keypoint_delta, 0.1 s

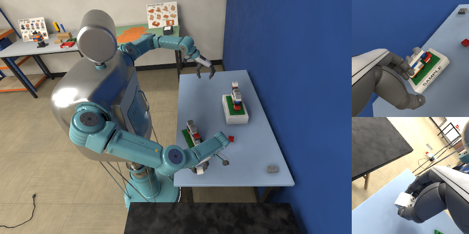R 25 878 477, 0 100 0, -99 0 -14, 26, tips 16 26 124, 21 66 125, 4 67 125. L 107 636 969, 0 100 0, -98 -1 20, 48, tips 15 -15 124, 21 -78 125, 4 -78 125. Base. Camera 926, -8 70 71, 99 11 0

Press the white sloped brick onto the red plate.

R499455514486500491515500510t503524492i499483495m500491497 L500500500495500501504500499t500501500i500501500 B500500500
